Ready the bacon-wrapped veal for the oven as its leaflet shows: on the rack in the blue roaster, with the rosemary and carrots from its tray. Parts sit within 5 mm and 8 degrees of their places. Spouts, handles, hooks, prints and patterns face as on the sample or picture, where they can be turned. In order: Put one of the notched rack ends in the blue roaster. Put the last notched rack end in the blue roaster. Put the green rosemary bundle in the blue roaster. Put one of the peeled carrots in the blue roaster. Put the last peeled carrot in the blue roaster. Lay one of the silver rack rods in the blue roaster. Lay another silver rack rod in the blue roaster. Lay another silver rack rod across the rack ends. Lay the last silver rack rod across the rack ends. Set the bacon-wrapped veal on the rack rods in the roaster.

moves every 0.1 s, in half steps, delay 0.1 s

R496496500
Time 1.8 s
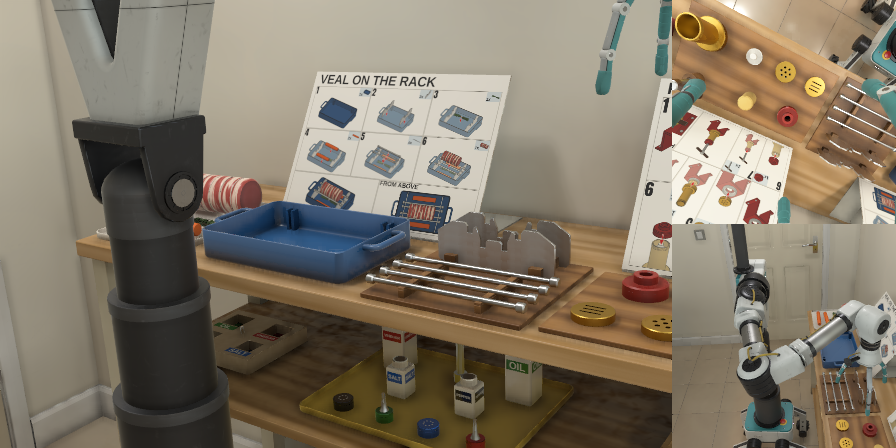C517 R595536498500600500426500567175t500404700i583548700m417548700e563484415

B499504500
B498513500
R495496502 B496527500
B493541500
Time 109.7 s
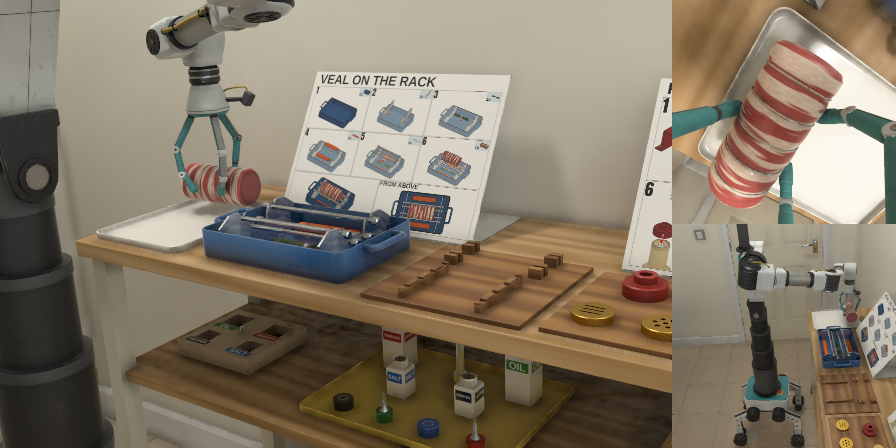C517 R435595662500600500443500418078t500446699i533523699m465523699e472500579

R546410418i491478497m508483498e604448447
R561434394i492478497m507483498e616460428
R568458382500502500500m506483498e617470413
R572476375i492479496m504483497e608484408
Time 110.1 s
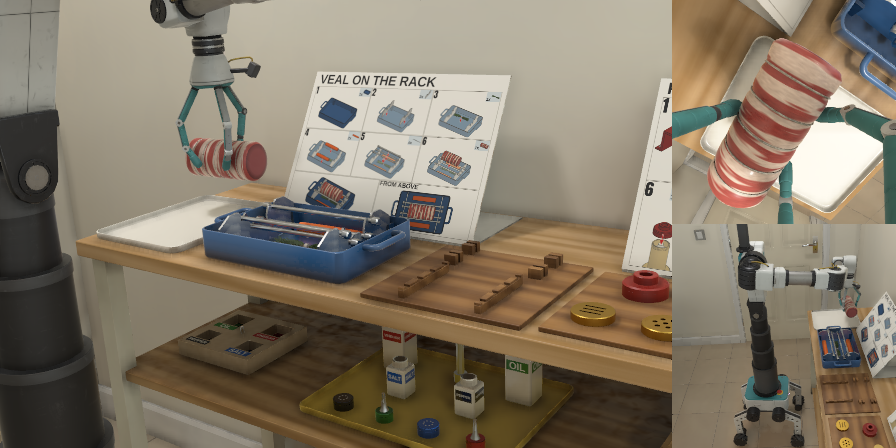C517 R441583653500600500442500418078t500445699i534522699m466522699e485494573

R573488373500502500500e600490402
R572494375500502500500m504482497e594490396
R572494375500504500500e588488391
R572494375e582488385
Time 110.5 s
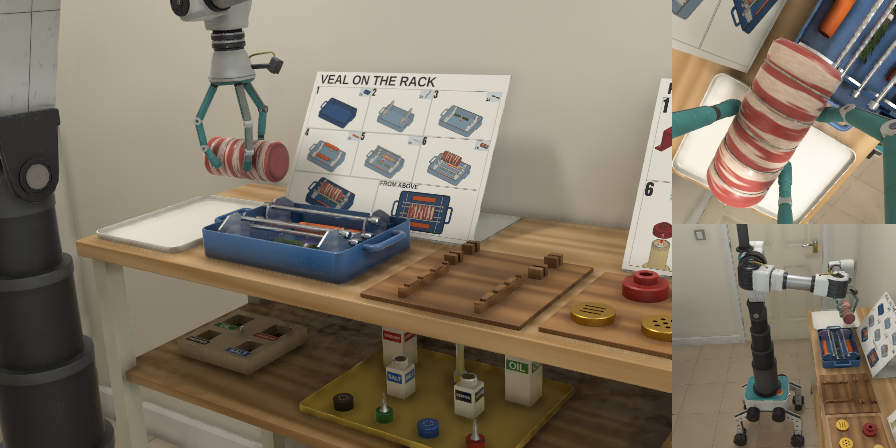C517 R453581633500600501442500419078t500444699i534522699m465522699e502492557

R572492375e571492384
R572494375498502499500e565492378
R571496377498502499500e558492375
R569500380e551494371
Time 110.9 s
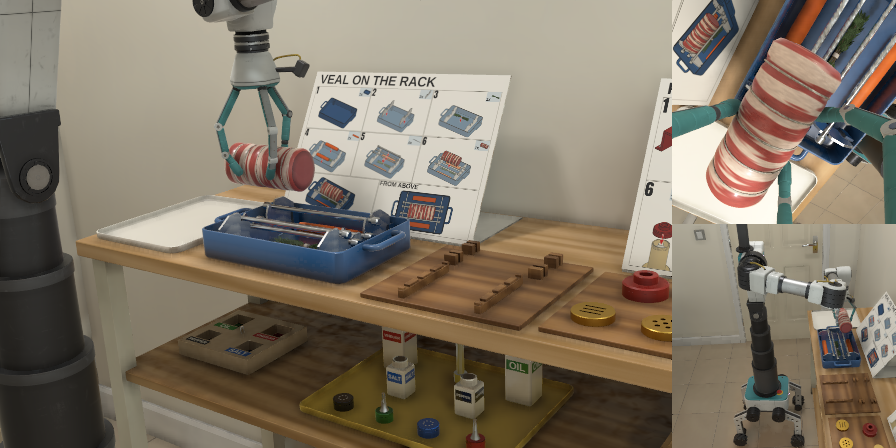C517 R464581613500600501440500420078t500444699i534522699m465521699e514490538

R561510390498502499500e541498381
R550524407e529506400
R534534432e518516424
R519534460500502500500e508518455
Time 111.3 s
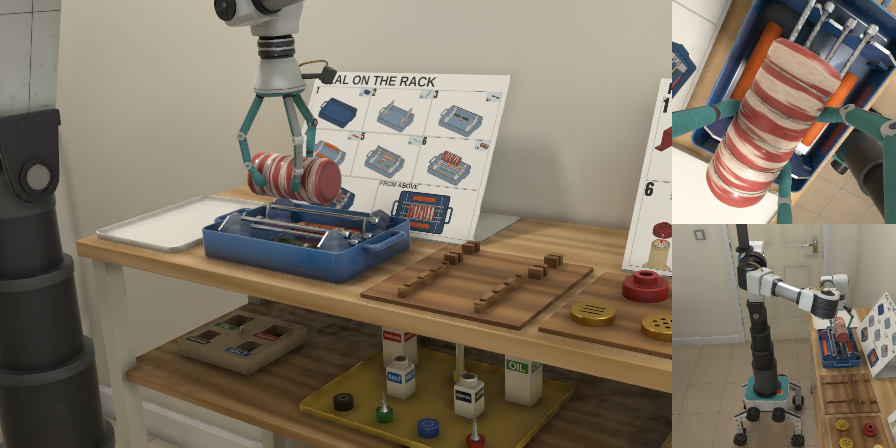C517 R475583595500600500439500420078t500444699i534522699m465521699e522490519

R508526481e503512477
hold
hold
R498496499501500498500
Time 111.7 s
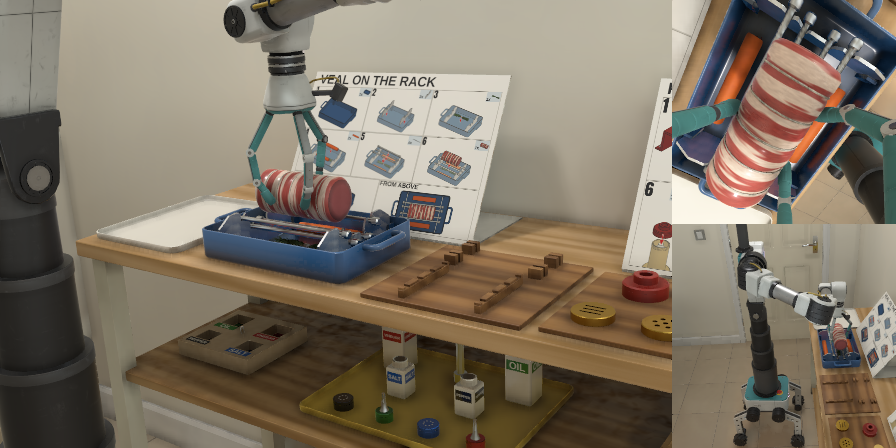C517 R478589590499600500439499421078t500444699i534522699m465521699e522492514

hold
hold
R495504497499500497500
R493512496
R493520496
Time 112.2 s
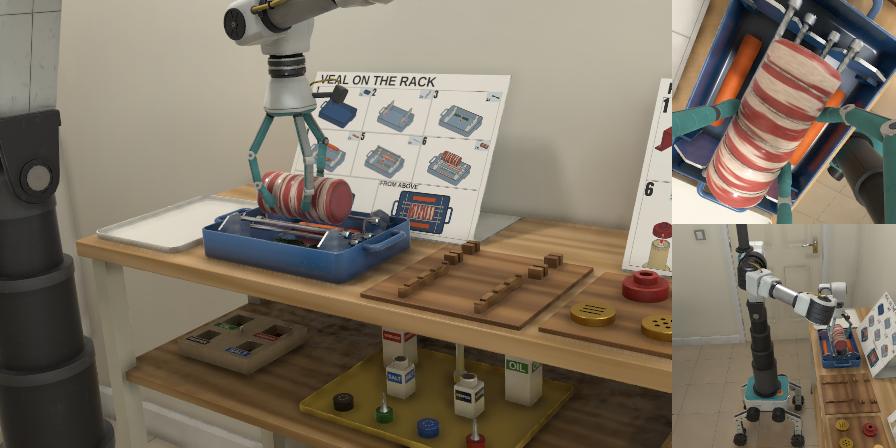C517 R478590590500600500439500421078t500444699i534522699m465521699e522492514

R494518499499500497500
R496516498
R496512498
R496506498
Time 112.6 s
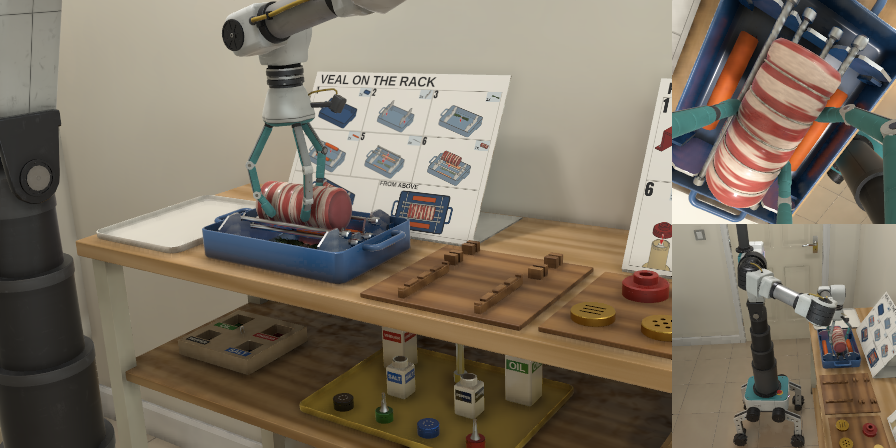C517 R478594590501600499439499421078t500444699i534522699m465521699e522495515

hold
Rm503483498
hold
R497496501501500498500
hold
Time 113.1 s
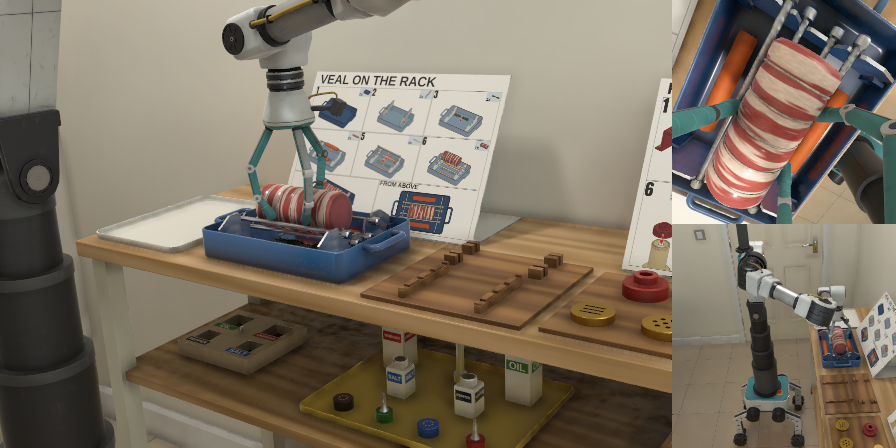C517 R478595589501600499439500421078t500444699i534521699m465521699e522495515

hold
hold
R496500500t500513500i495491499m502493500
Rt500499500i500500501m500500501
Ri501500500m499500500
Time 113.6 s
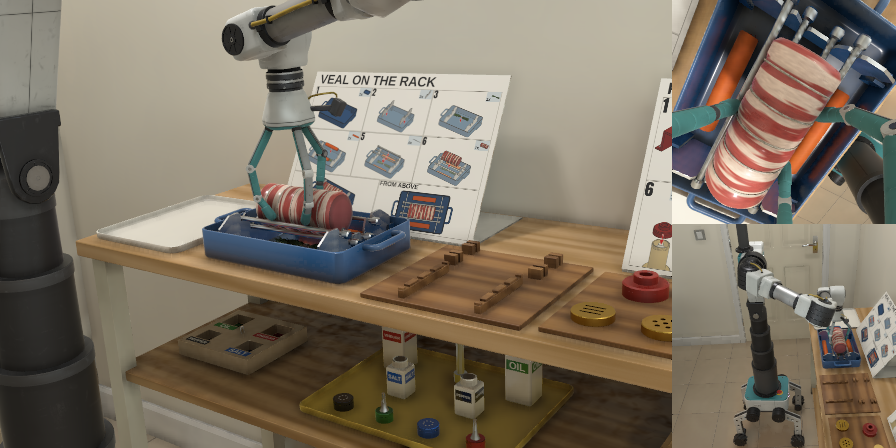C517 R478595590501600499439500421080t500443699i534522699m465522699e522496515

Rt500499500i501500500m498500500
Ri502500499m497500499
Rt500499500i503500500m496500500
Rt500494500i513505500m486505500
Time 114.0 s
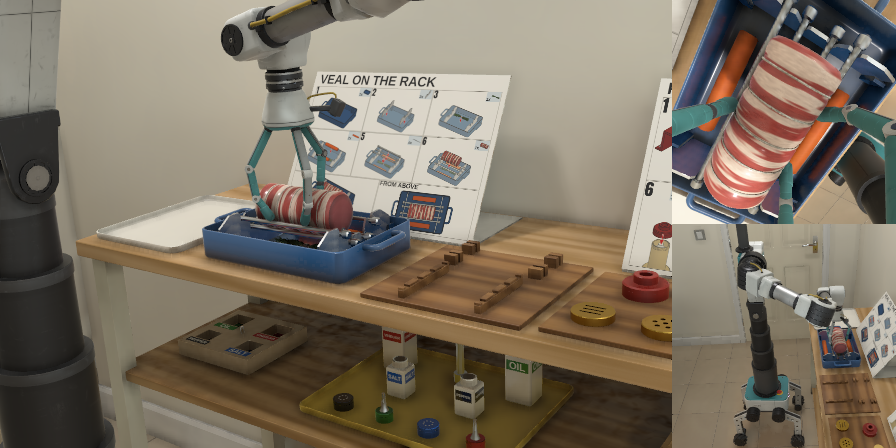C517 R478595590501600499439500421085t500440699i535524699m463524699e522496515

Rt500488500i523510500m478510500
Rt500490501m477511500
Rt500498501i507504500m491505500
Rt500504500i499500500m501499500
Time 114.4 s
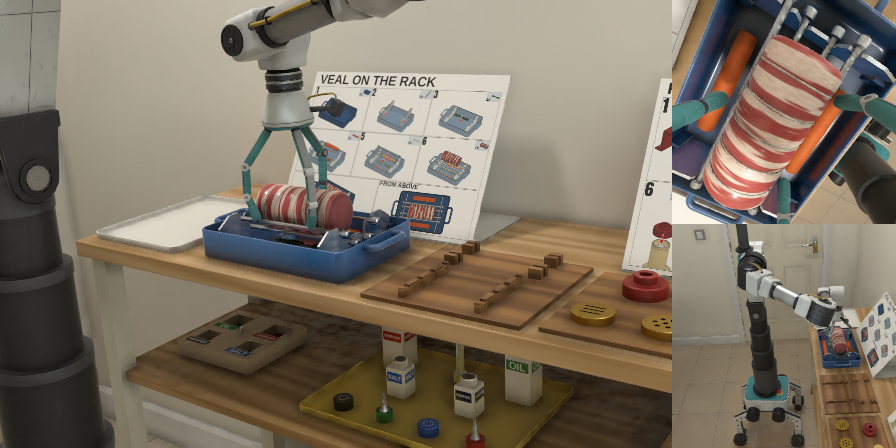C517 R478595590501600499439500421125t500428699i557533699m440534699e522496515

Rt500505500i498499500m505498500
Rt500505500
hold
R498488499
